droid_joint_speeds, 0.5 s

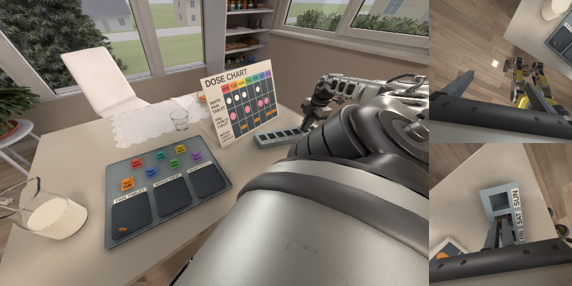R joints 108 108 -121 53 -86 75 -110, 128 -748 802, 0 0 -100, -82 57 0, 8. L joints 35 127 -4 129 136 -96 28, 221 337 1107, 0 0 -100, 0 -100 0, 110. Torso joints 362. Base. Head -48 46. Camera 94 -60 1237, 47 -52 -72, -74 -67 0

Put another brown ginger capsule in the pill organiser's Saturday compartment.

[0.01, -0.01, -0.03, 0.00, 0.02, -0.02, -0.01, 0.83, 0.00, 0.00, 0.00, 0.00, 0.00, 0.00, 0.00, 0.00, 0.000, 0.000, 0.000, 0.000, 0.00, 0.00]
